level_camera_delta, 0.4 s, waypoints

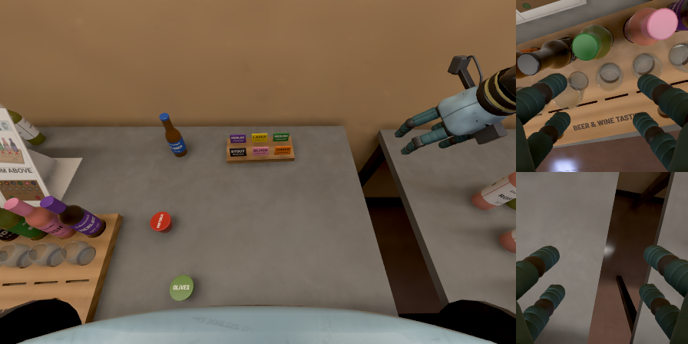R 331 342 300, -6 96 29, 98 0 20, 66, tips 19 -41 131, 19 41 131, -19 41 131, -19 -41 131. L -593 398 154, -5 99 14, 97 9 -24, 55, tips 18 36 131, 19 -35 131, -19 -36 131, -19 36 131. Base. Head 0 57. Camera 1467, 0 84 54, 100 0 0

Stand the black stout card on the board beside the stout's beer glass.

R500500500500500500501t500500500i500500500m500500500r500500500 L648509559500534508499t500500500i500500500m500500500r500500500 B500500500 E500500
